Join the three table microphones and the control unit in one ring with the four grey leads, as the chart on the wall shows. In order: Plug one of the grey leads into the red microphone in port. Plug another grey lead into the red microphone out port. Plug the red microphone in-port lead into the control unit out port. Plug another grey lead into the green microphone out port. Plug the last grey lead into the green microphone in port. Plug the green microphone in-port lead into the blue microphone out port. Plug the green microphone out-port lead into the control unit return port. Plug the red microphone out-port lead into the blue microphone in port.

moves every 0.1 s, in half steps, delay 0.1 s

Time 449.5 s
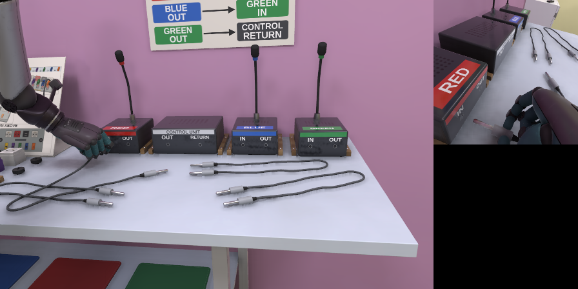C518 R418573472507590543599500484002t519534606i519557608m506545563r490543556l478542551e408453413

R504502517
R504500515
R503498513
R503494510496500501500
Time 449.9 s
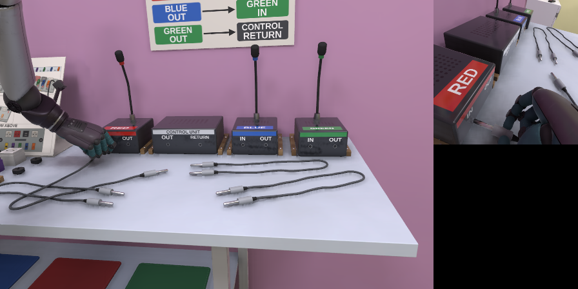C518 R419574476507590543599500484002t519534606i519557608m506545563r490543556l478542551e409455414

R502492509491500502500
R502492509487500503500
R502492509488500502500
R502494506491500502500
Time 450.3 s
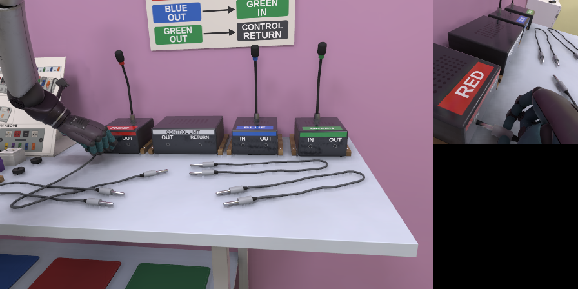C518 R419574478506592539599500484002t519534606i519557608m506545563r490543556l478542551e409455414

R501496502
hold
hold
hold
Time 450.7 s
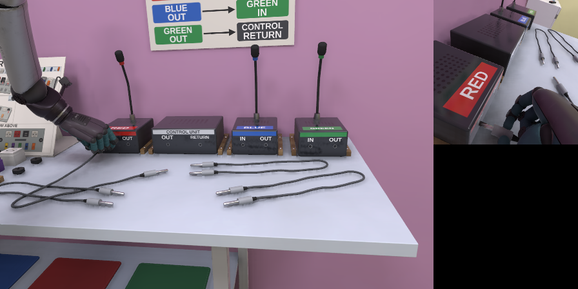C518 R419573479506593535599500484002t519534606i519557608m506545563r490543556l478542551e410456414

R501498504
R504498512
R504498517
R505498522t502509495i501490494
R505498522t502511494i501489493
